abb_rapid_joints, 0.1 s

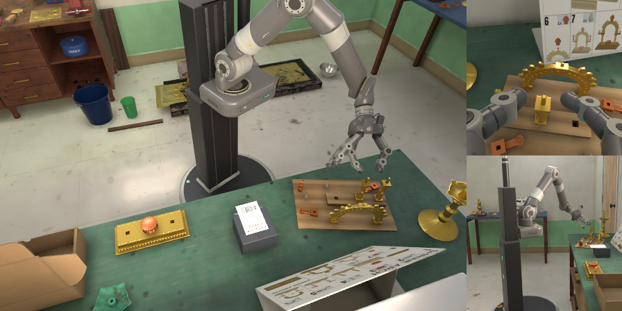R joints -9 34 22 115 105 -69 65, 671 84 177, 64 -51 -57, -61 -79 3, 39, tips 0 -33 176, 30 124 157, 0 30 178, -30 125 157. Torso joints 726. Base. Camera 911 -705 960, -53 44 -72, 64 77 -1
MoveAbsJ [-8.6,33.8,22.4,114.6,105.4,-69.2,64.8], vmax, fine, tool0;
g_MoveTo 39.5;
Set_thumb [0.0,-32.5,176.1];
Set_index [30.3,124.5,156.7];
Set_middle [0.0,30.2,177.9];
Set_ring [-30.3,124.6,156.7];
Set_torso [726.0];
Set_base [0.0,0.0,0.0];

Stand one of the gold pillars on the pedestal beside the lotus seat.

MoveAbsJ [-8.6,34.2,22.2,114.6,104.8,-69.0,65.2], vmax, fine, tool0;
Set_thumb [0.0,-32.4,176.2];
Set_index [30.3,124.6,156.6];
Set_middle [0.0,30.7,178.4];
Set_ring [-30.3,124.7,156.6];
